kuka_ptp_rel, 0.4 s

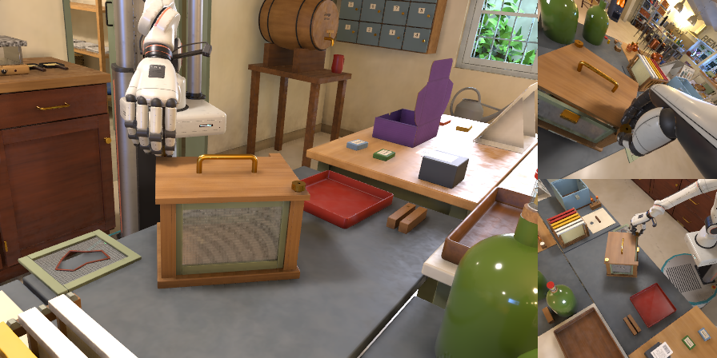R joints 18 5 124 -12 17 7, 583 -154 946, 0 1 -100, 93 -37 -1, 18, tips 23 49 176, 30 87 177, 6 88 177, -18 84 173, -39 88 155. Torso joints 496. Base. Camera 1534 -450 1282, -79 48 -38, 49 87 8

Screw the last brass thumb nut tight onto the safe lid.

PTP_REL {A1 -4.37, A2 0.54, A3 -0.68, A4 -29.48, A5 7.51, A6 38.48}
GRIP(2.7)
